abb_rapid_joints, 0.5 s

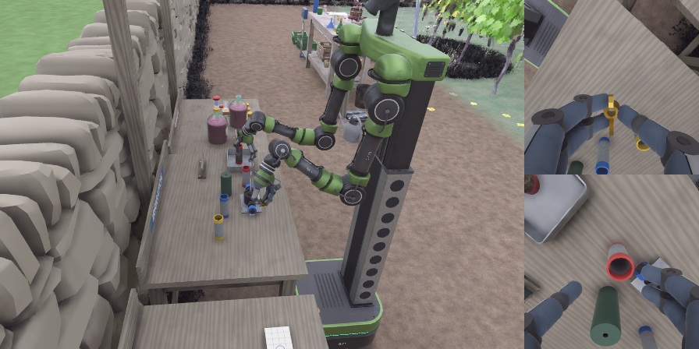R joints 4 2 109 -23 -77 -145, 518 -297 1003, 0 -1 -100, -76 65 -1, 61, tips 0 -40 145, 12 39 146, -12 39 147. L joints -9 1 125 -26 -94 -147, 482 204 1088, 0 0 -100, 84 54 0, 5, tips 0 14 144, 12 -9 146, -12 -7 146. Torso joints 774. Base. Camera 648 1375 2016, -11 -82 -56, -99 11 4
T_ROB_R: MoveAbsJ [4.2,1.8,108.8,-23.3,-77.3,-145.4], vmax, fine, tool0;
T_ROB_R: g_MoveTo 61.5;
T_ROB_R: Set_thumb [0.0,-39.8,145.3];
T_ROB_R: Set_index [11.5,38.7,146.4];
T_ROB_R: Set_middle [-11.5,38.8,146.6];
T_ROB_L: MoveAbsJ [-9.2,1.3,124.6,-25.5,-93.7,-147.2], vmax, fine, tool0;
T_ROB_L: g_MoveTo 4.8;
T_ROB_L: Set_thumb [0.0,13.8,144.1];
T_ROB_L: Set_index [11.5,-9.2,145.7];
T_ROB_L: Set_middle [-11.5,-7.0,145.8];
Set_torso [773.9];
Set_base [0.0,0.0,0.0];

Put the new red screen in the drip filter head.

T_ROB_R: MoveAbsJ [3.5,1.6,108.4,-23.3,-77.4,-144.6], vmax, fine, tool0;
T_ROB_R: g_MoveTo 61.8;
T_ROB_R: Set_thumb [0.0,-40.1,145.4];
T_ROB_R: Set_middle [-11.5,39.1,146.6];
T_ROB_L: g_MoveTo 0.0;
T_ROB_L: Set_thumb [0.0,2.7,139.3];
T_ROB_L: Set_index [11.5,4.3,139.1];
T_ROB_L: Set_middle [-11.5,0.4,142.8];
Set_base [0.1,0.0,0.0];
